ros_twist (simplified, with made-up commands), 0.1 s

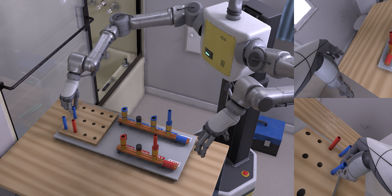R 811 -196 94, 0 0 -100, 82 57 0, 4, tips 16 36 134, 17 65 136, 7 47 80, -10 43 71. L 525 457 304, 0 0 -100, -100 0 0, 104, tips 9 10 133, 25 -112 135, 6 -113 135, -11 -113 131. Base. Camera 1162 1071 1230, -39 -66 -64, -86 52 0

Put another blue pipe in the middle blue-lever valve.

right_twist: {linear: {x: 0.000, y: 0.000, z: 0.000}, angular: {x: 0.00, y: 0.00, z: 0.00}}
right_gripper: {position: 0.000}
right_thumb: {thumb_x: 0.010, thumb_y: 0.116, thumb_z: -0.044}
right_index: {index_x: 0.020, index_y: -0.096, index_z: -0.048}
right_middle: {middle_x: 0.001, middle_y: -0.002, middle_z: -0.013}
right_ring: {ring_x: -0.001, ring_y: 0.003, ring_z: -0.015}
left_twist: {linear: {x: 0.000, y: 0.000, z: 0.000}, angular: {x: 0.00, y: 0.00, z: 0.00}}
left_gripper: {position: 0.104}
left_thumb: {thumb_x: 0.000, thumb_y: 0.000, thumb_z: 0.000}
left_index: {index_x: 0.000, index_y: 0.000, index_z: 0.000}
left_middle: {middle_x: 0.000, middle_y: 0.000, middle_z: 0.000}
left_ring: {ring_x: 0.000, ring_y: 0.000, ring_z: 0.000}
cmd_vel: {linear: {x: 0.000, y: 0.000}, angular: {z: 0.00}}
